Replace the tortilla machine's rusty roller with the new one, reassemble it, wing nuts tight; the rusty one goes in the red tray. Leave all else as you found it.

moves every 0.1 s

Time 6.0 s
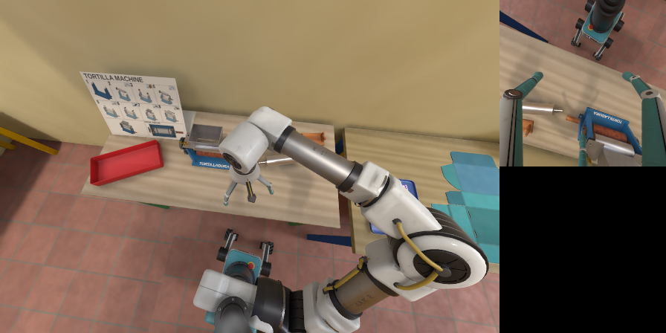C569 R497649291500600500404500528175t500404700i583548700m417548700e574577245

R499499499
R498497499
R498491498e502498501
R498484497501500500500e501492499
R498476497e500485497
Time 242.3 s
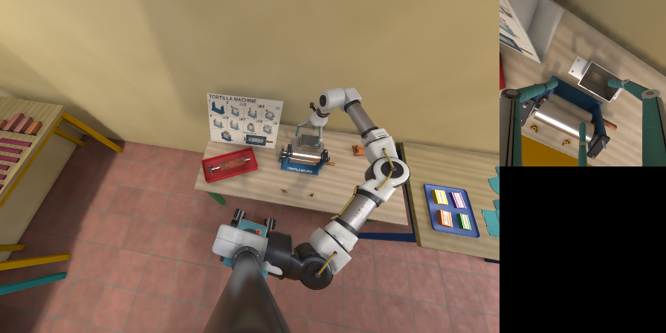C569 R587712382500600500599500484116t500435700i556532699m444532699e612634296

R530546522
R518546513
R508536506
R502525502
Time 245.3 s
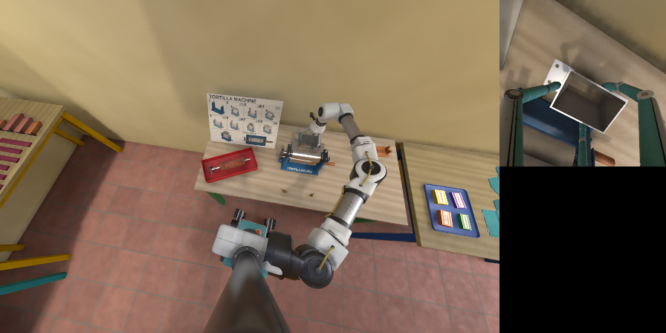C569 R596739388500600500599500483094t500443700i544525699m454526700e609649300

Rt500511499i490494499m511494499
Rt500512499i487493499m514492498
hold
Rt500507500i486494499m513494499
hold
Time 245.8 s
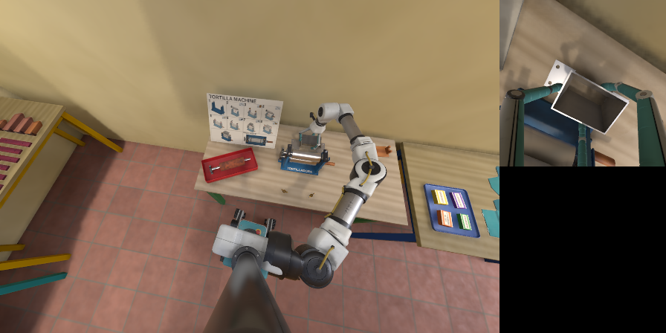C569 R596739388500600500599500483087t500449699i543524699m456524699e609649300

Rm514495499
hold
hold
R499498499
Ri486495499
R499497499
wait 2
R499487499i485495498m515495499
R499475498
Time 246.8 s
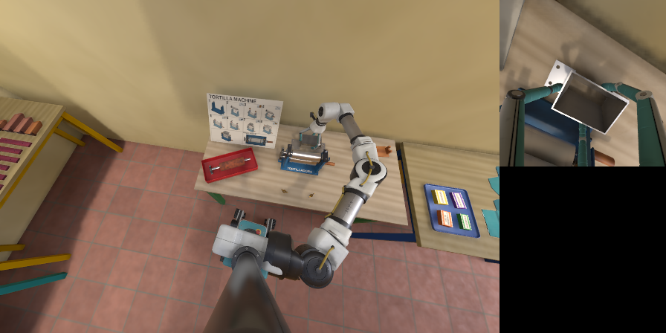C569 R596738388500600500599500483087t500450699i543524700m456525699e609649300

R498457498
R497443496
R496433494t500505500i486496499m515495499e501468494
R495428491e501465493
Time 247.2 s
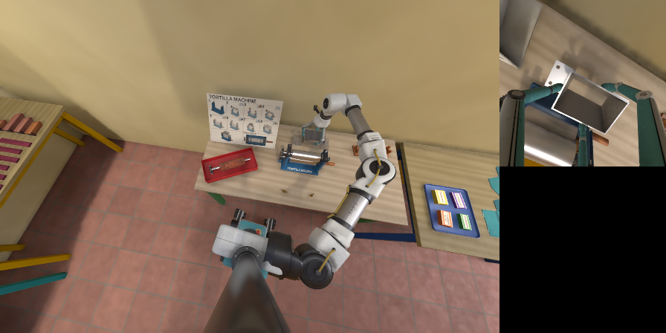C569 R595721387500600501599500483087t500450699i543525700m456525700e610641298

R492426487e502464490
R489427483i485496498e503467488
R486430476500501500500e507466482
R483435469
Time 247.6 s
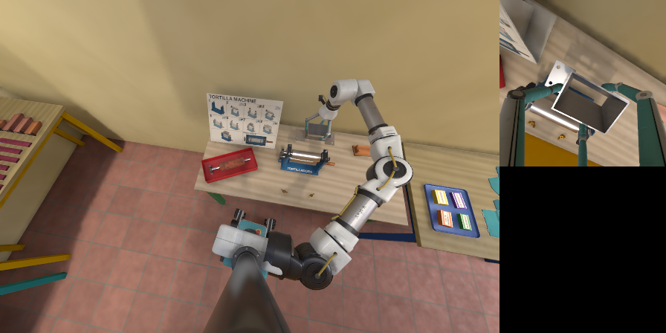C569 R592699381500600501598500482087t500450699i542525700m456525700e612630294

R477443460m515496498
R473454452i486496498
R469470445
R469485443t500504500
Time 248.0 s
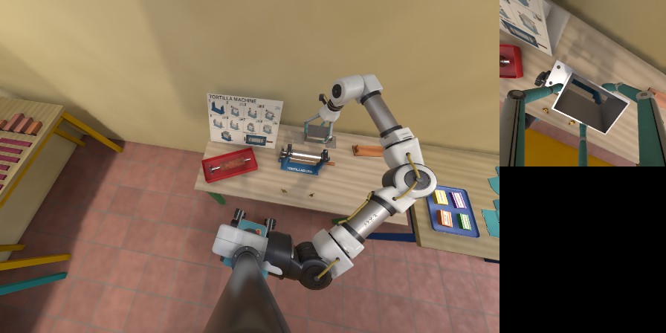C569 R584686367500600501598500482087t500450699i543525699m456526699e617621285

R473501450m515496499
R479513463e516503480
R487518478
R492516489
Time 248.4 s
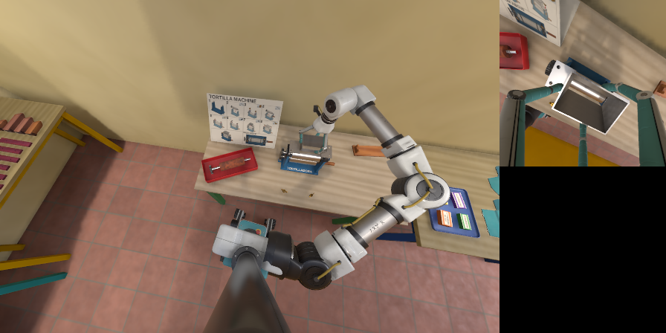C569 R578689356500600501598500482087t500450699i543525699m456526700e622621278

R496509496
R498504498t500503500
hold
Ri485497498
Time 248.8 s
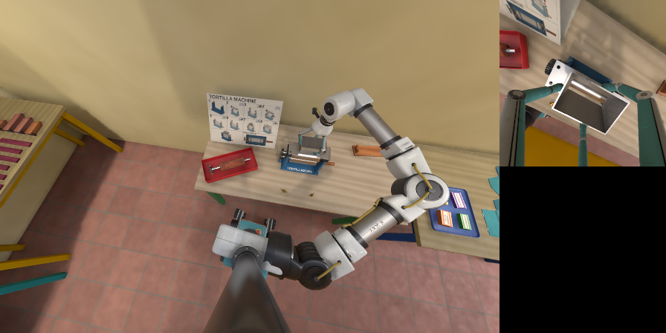C569 R578691355500600501598500482087t500450700i542526699m456526700e623622278

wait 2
R498498499501500500500
hold
R498500500
R498503500500500501500
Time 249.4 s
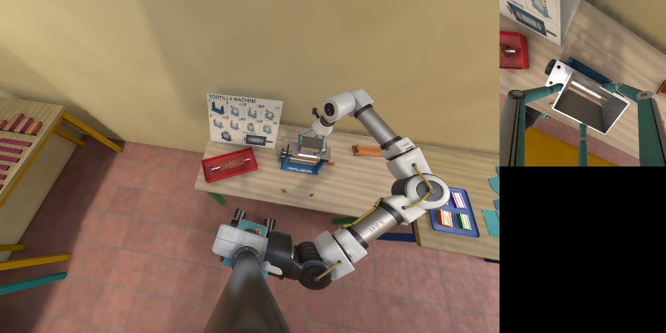C569 R578691356500600501598501482087t500450700i542526699m456526700e623622278

R497505500
R498506499
R498506499
R498506499
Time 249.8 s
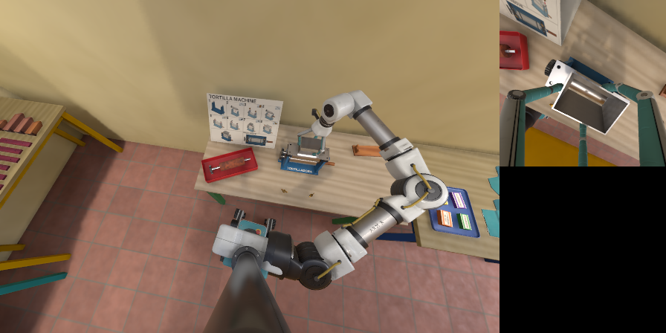C569 R577694356499600501598502482087t500450700i542526699m456526700e624623278

R498506499
R498506499
R499506499
R499505499
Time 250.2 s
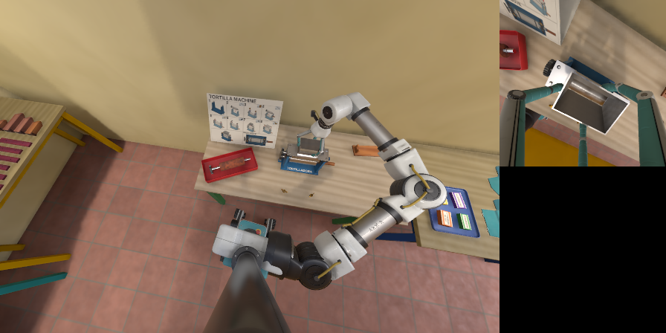C569 R577696356499600501598502482087t500450700i542526699m456526700e624624278

R499504499
hold
hold
hold
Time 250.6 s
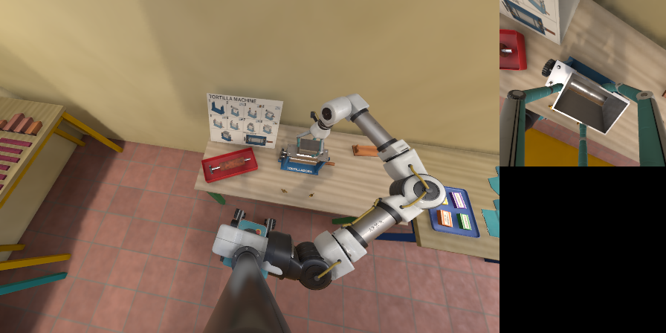C569 R578698356499600501598502482088t500450700i543526699m456526700e624625278

Ri488497499m513497499
Rt500501500i495499500m505499500
Rt500499500i501500500m499500500
Ri501501500m499501500
Rt500498500i501501500m499501500
Rt500497500i501501500m498501500
Rt500495500i504503500m496502500
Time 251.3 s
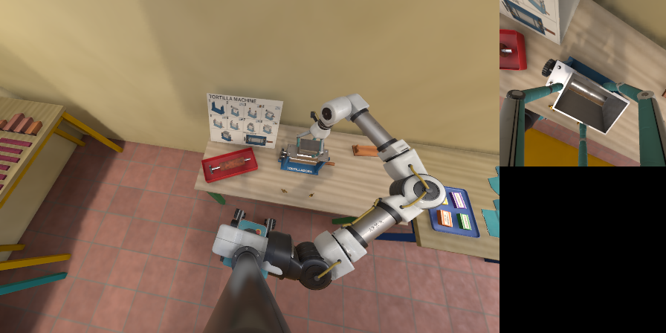C569 R578697356499600501598502482092t500448700i545527700m454527700e624625278

Rt500490500i510505500m492505500
Rt500489500i510505500m491505500
Rm494503500
Rt500497500
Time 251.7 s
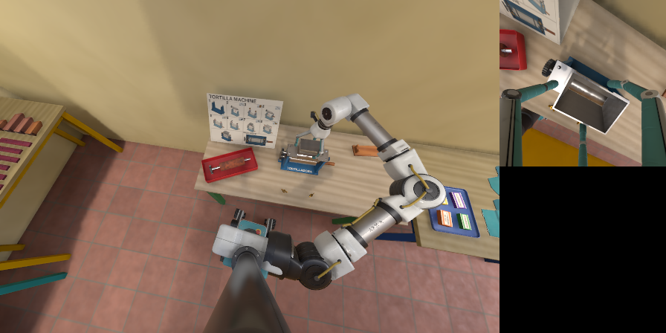C569 R578697356499600501598502482114t500436700i555532700m445532700e624625278

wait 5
R498500500
hold
hold
hold
hold
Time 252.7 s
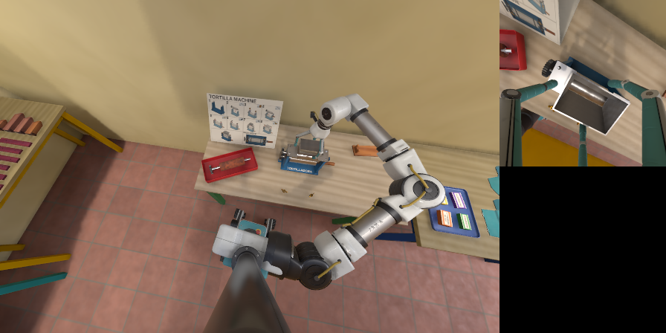C569 R577698356499600501598502482115t500436700i555532700m445532700e624625279

R499487499
R499476497500501500500t500503500i498498500m501499500
R501464488500505500500t500508500i493496500m506496500
R504461476500510500500t500512500i490494500m509494500
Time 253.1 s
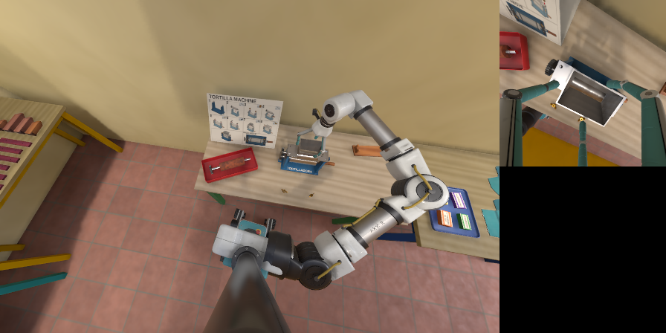C569 R578691354499600501598502480105t500441700i551530700m448530700e624623277

R510467459500512499500t500512500i490494500m510495500e517488464
R515479446500513499500t500512500i490494500m510495500e524495453
R517493437500514500500t500512495i490494497m510494500e528504446
R518504434499516500500t500512484i490494488m510494491e529511443
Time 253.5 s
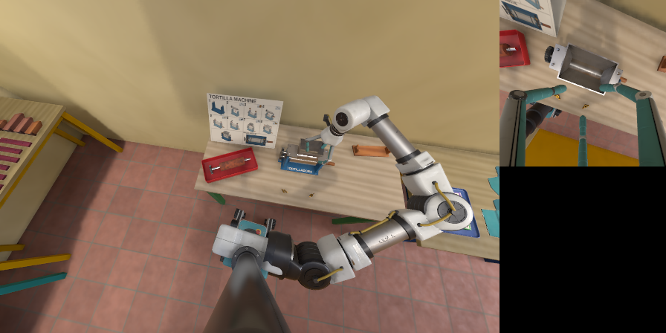C569 R583685338499600502594501465074t500458696i538522698m461523700e630620265

R517515436499517500500t500512474i490494478m510494480
R516524439499518500500t500512474i490494472m510494470
R514534444499518500500t500511484i491495480m509495477
R513543449499518500500t500503494i497499491m508496488
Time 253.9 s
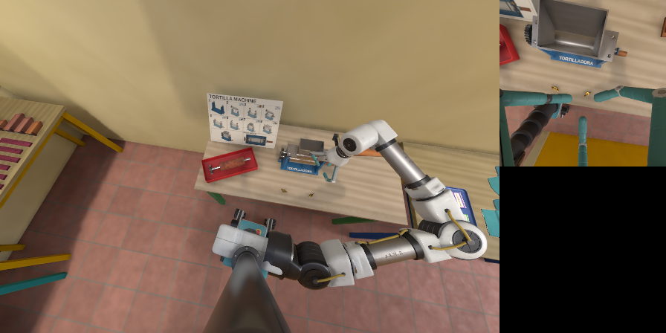C569 R588693320499600502585501448041t500474668i524514668m475514669e638627248

R511551456499517500500t500503499i498499498m503499497
R508556463499516500500t500501500
R506560470499516500500t500504498i496497498m502498498e509528469
R505563476499515500500t500501500i498499500m501499500e506524476
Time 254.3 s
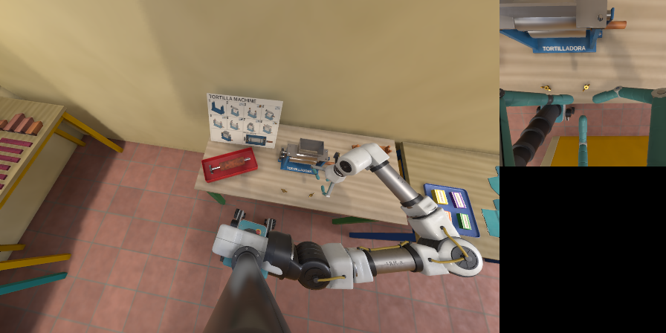C569 R591711308500600501574501433036t500476666i521512667m479512667e642636236

R503565481499514500500t500502499i498499499m502498499
R502566485500513500500t500499501i500500501m500500501
R501567488500512499500
R501566491500511499500
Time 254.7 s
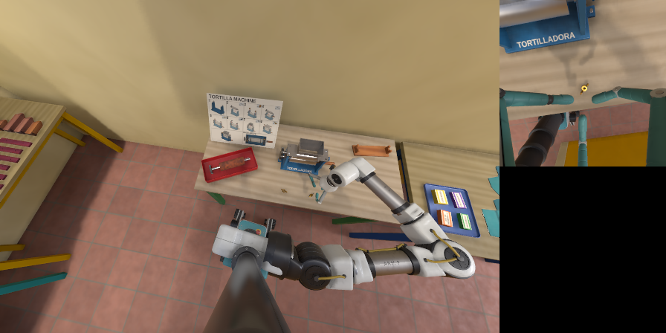C569 R592732304500600500564500423036t500476667i521512667m479512667e643643233

R500560494500510500500
R500551497500508500500e501511506
R499538498
R499525499
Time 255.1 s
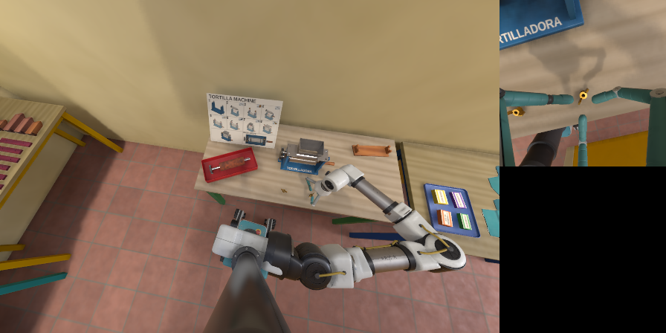C569 R593748302500600500558500418036t500476667i521512667m479512667e643647236

R499515499
R499508499
hold
hold
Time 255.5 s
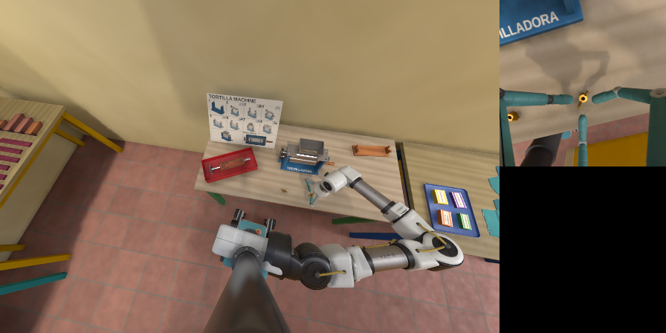C569 R593751302500600500557500418036t500476667i521512667m479512667e643648237

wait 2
R499504500
R499509500
R499515500e501511499
R499519500
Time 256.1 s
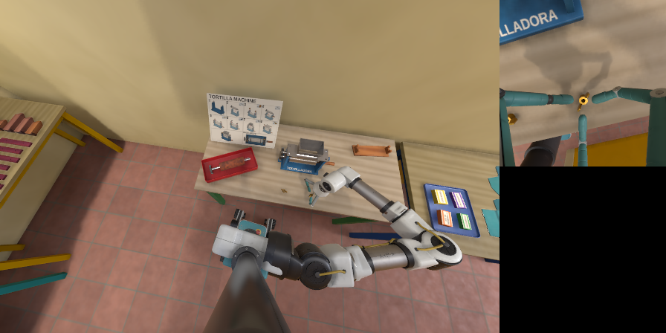C569 R593754303500600500557500418036t500476667i521512667m479512667e643649238

R499519499
R499516500
R499510500
hold
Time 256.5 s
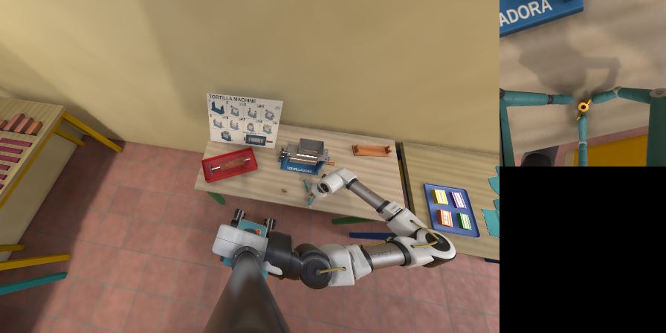C569 R593760303500600500557500418036t500476667i521512667m479512667e643651239

hold
Rt500502500i498499500m502499500
Rt500504500i496498500m504498500
Rt500504500i496498500m504498500
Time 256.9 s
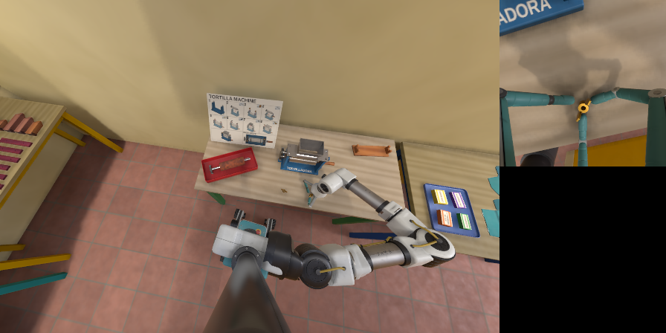C569 R593760303500600500557500418030t500479667i518511667m481511667e643652239

Rt500504501i496497500m504498500
Rt500504501i496497500m504497500
Rt500504501i496497500m504497500
Rt500505500i496498500m504498500
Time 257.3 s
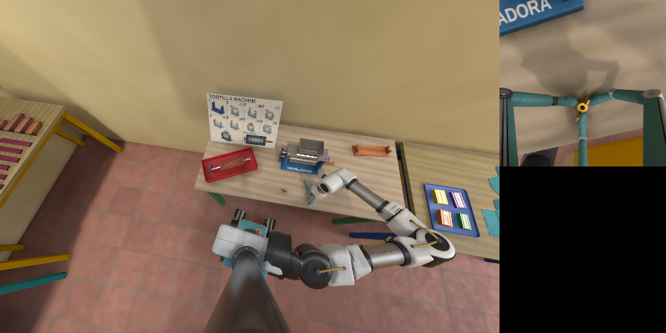C569 R593760303500600500557500418020t500483667i514508667m486508667e643652239

Rt500505500i496498500m504498500
Rt500505500i496498500m504498500
Rt500499500i500499500m504497500
Rt500501499i499499499m501499499
Rt500503498i496497497m504497497
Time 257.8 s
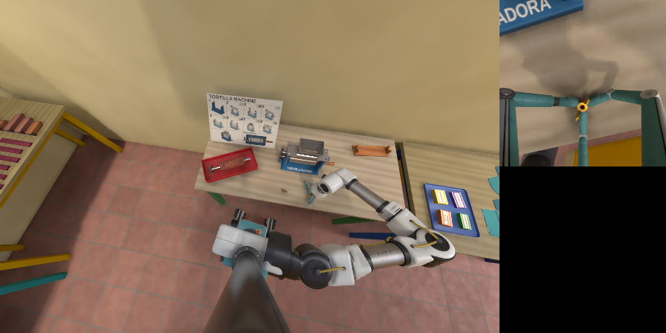C569 R593760303500600500557500418014t500486667i512507668m489507668e643652239

Rt500506497i493497496m505497496
hold
hold
R499488500
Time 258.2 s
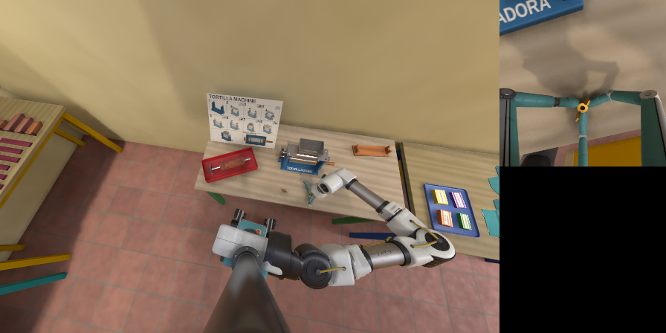C569 R593760303500600500557500418012t500487666i511507667m489507667e643652239

R499474500
R499455502
R499440503
R500431507
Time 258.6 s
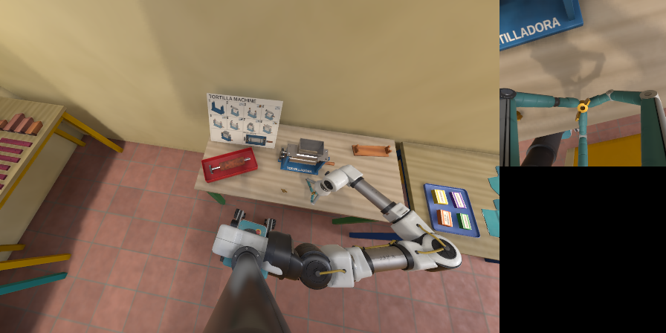C569 R593747304500600501557500418012t500487666i510507667m489507667e644649236

R501426510i496496497
R503425516500500500500e498480497
R505426521e498477503
R507429529
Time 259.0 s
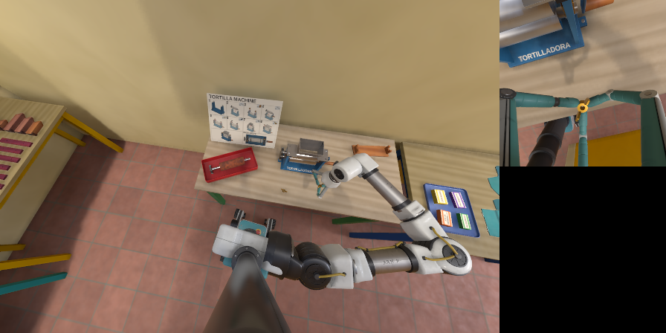C569 R595724309500600501557501418012t500487666i511506667m490507667e643644235

R509434537
R511442547500500500500
R513451555
R515462562e487479543
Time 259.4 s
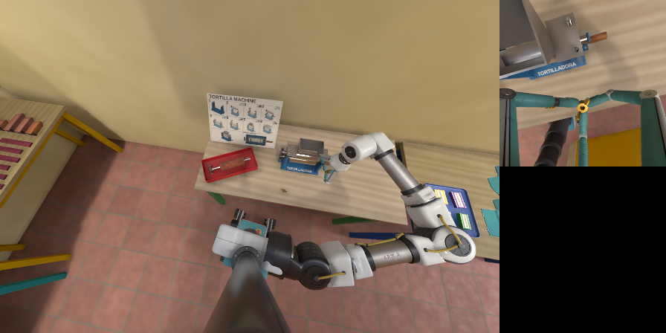C569 R599706324500600500557501418012t500487666i511506667m490507667e641636244

R516472567e484480547
R517483570
R517493570501500500500
R516507562
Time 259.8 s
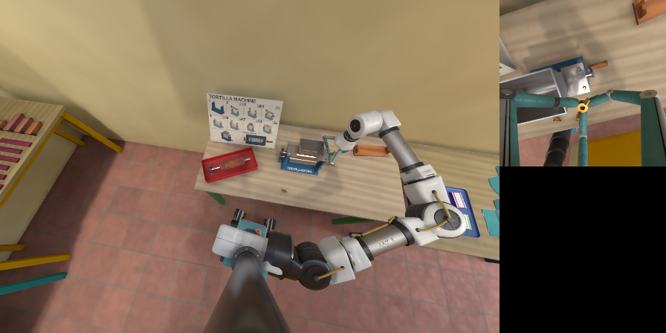C569 R605701345499600500557500418012t500487666i511506667m490507667e636630259

R513519551
R508527532
R503529516
R501524505
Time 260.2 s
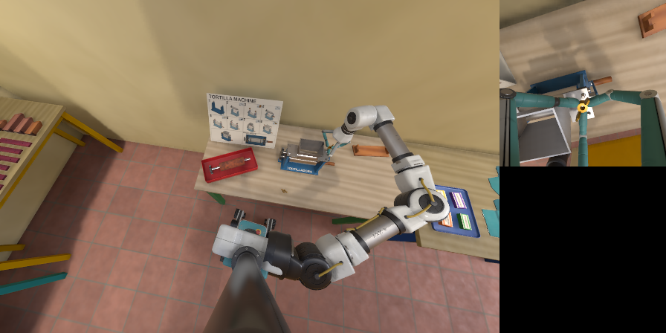C569 R607709356499600500557501418012t500487666i511506667m490507667e632633269

R499518500
R499510499
Ri495497498m504496497
hold
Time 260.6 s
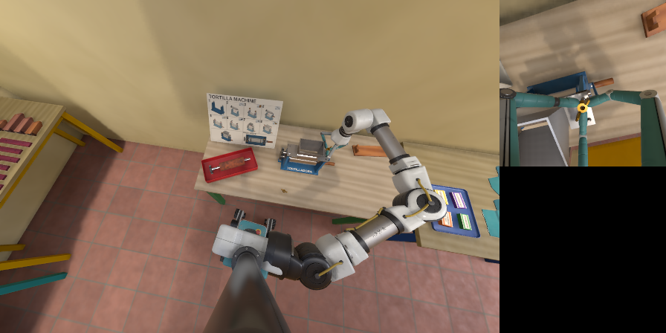C569 R608713356499600501557501418012t500487667i511506667m489506667e632635269

hold
hold
hold
R499501500
R499503500
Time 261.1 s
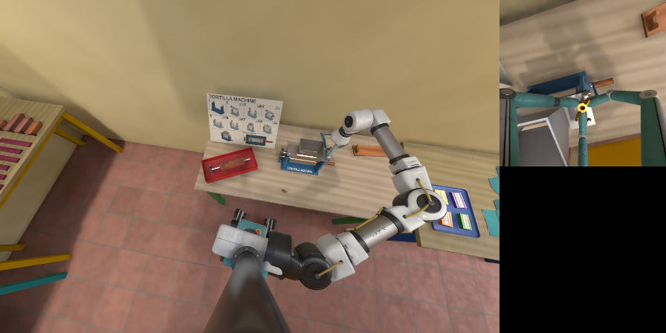C569 R608713356499600501557501418012t500487667i511506667m489506667e632635269

R499505500
R498506500
R498506499
R498506499
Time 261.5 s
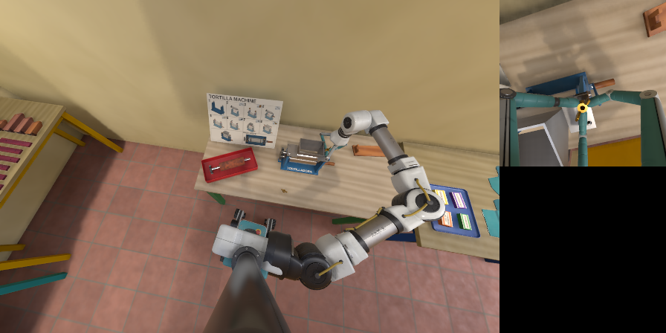C569 R608715356499600501557501418012t500487667i511506667m489506667e632636270

R499505499
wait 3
Rt500503499i497497499m503498499
Rt500501500i499499500m501500500
Rt500499500i501500500m499500500
Rt500498500i501501500m499501500
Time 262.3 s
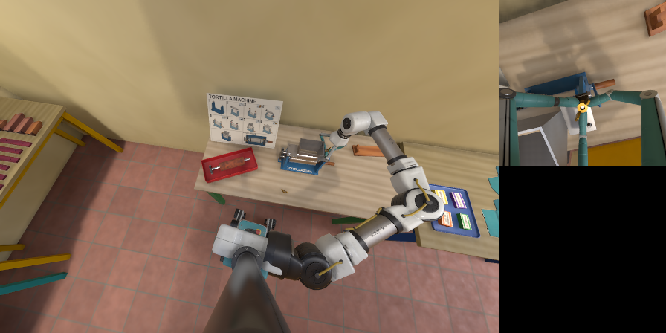C569 R608717356499600501557501418015t500485667i512507667m488507667e632637270

Rt500498500i502501500m498501500
Rt500497500i502501500m497501500
Rt500494500i507504500m494503500
Rt500495500i506503500
hold
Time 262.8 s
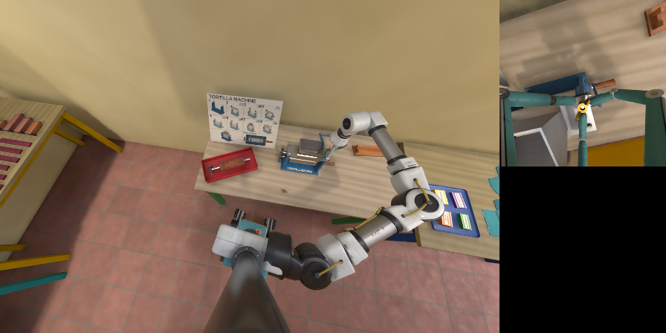C569 R608717356499600501557501418027t500479667i517511667m483510667e632637270

hold
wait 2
R498490499
R498481499e499491498
R498470499
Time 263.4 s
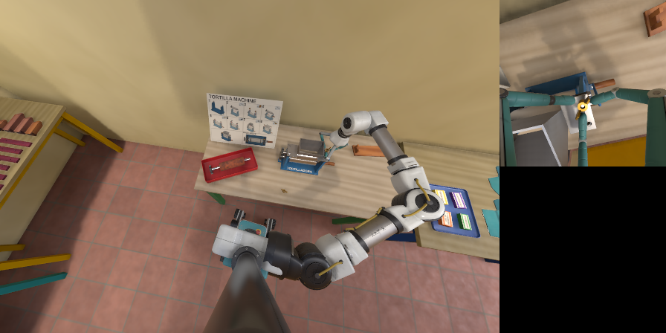C569 R607715356499600501557501418029t500479667i519511667m482510667e632636270

R497462498500501500500t500497500i502501500m497502500
R492455494500507500500
R484452486500513500500i502501500
R470459475500517500500
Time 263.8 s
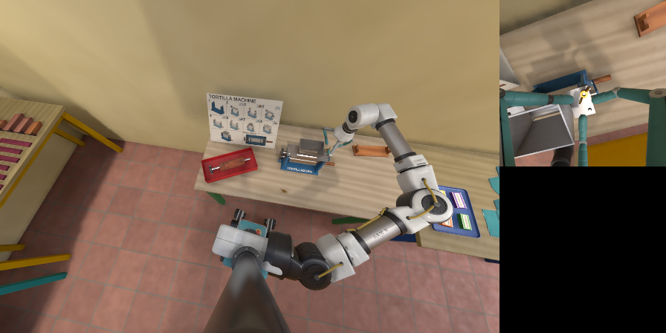C569 R606702355499600501553501415035t500476667i520512667m479512667e631630268

R458469465500519500500
R450482458499518500500
R447491455499517500500e504491485
R446496453499517500500
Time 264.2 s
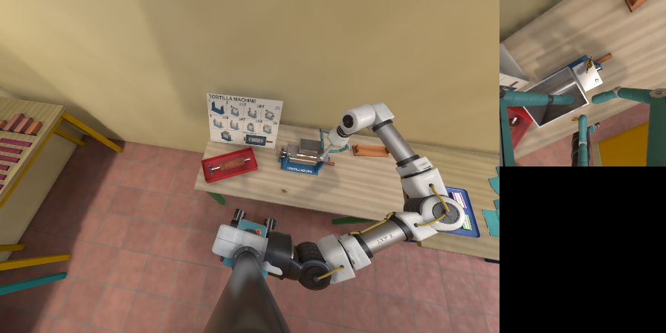C569 R592695344500600502535502406035t500476667i521512667m479512667e633627263

R445500453499518500500
R444505453499519500500
R445510454499521500500
R447518455499522500500e498497502
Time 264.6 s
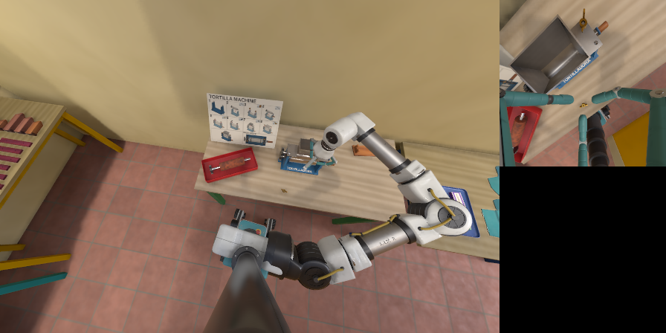C569 R575696329501600501515501401035t500476667i521512667m479512667e633624262

R450526457499523500500e497499506
R455536461499524501500e497501508
R460545466499524501500
R467554472500524501500
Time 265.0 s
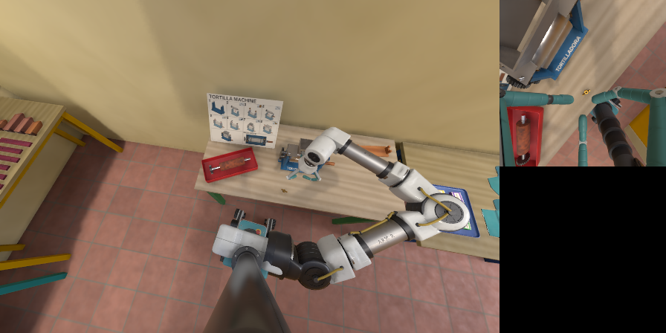C569 R561707317501600501490501401035t500476667i521512667m479512667e632624265

R472559477500523501500
R479564482500521501500
R484566487500520500500e495526523
R489567491500518500500e496526521
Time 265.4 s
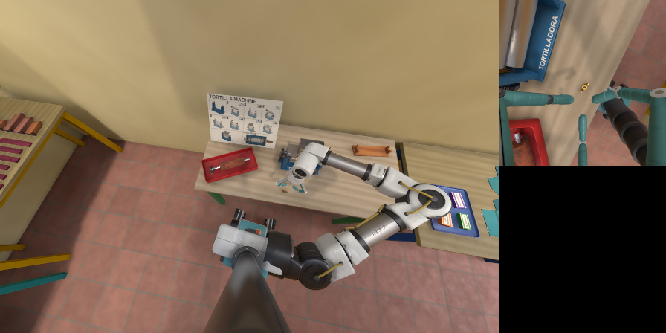C569 R554726311501600500466500406035t500476667i521512667m479512667e630630273

R493564494500516500500
R496556496500511500500
R498546497
R498533498
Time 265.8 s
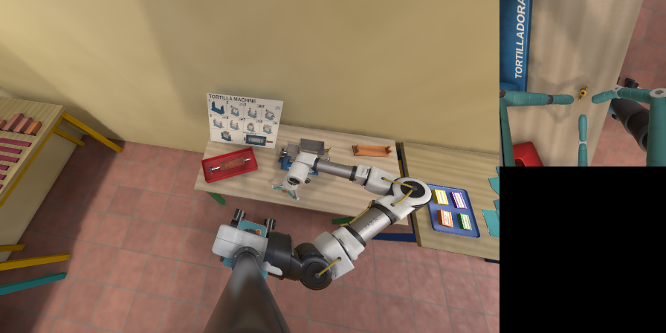C569 R552743309501600500454500411035t500476667i521512667m479512667e627638279

R498522499
hold
R499505500
hold
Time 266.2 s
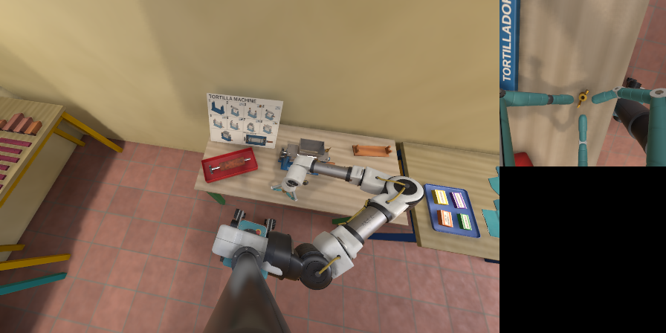C569 R552751309501600500453500412035t500476667i521512667m479512667e627641281

hold
hold
R500504499
R500509500500500501500
R500516500e502508499
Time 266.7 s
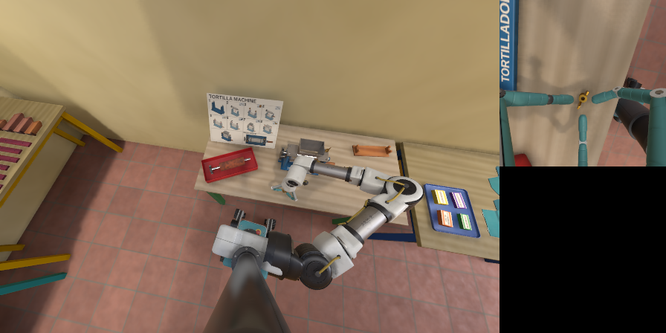C569 R552752309500600500453500412035t500476667i521512667m479512667e627642281

R500519500
R499519500
R499516499
R499510499
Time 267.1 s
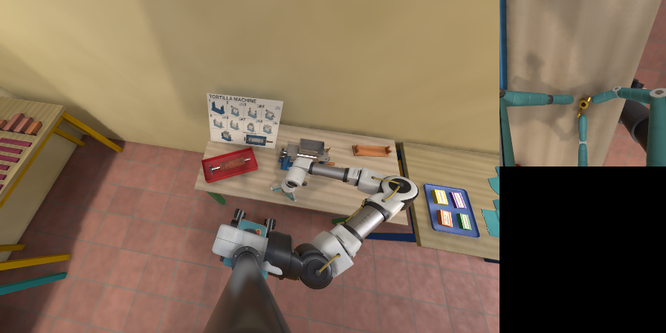C569 R553758309500600500453500412035t500476667i521512667m479512667e627645282

hold
hold
Rt500502500i498499500m502499500
Rt500505500i496497500m504497500
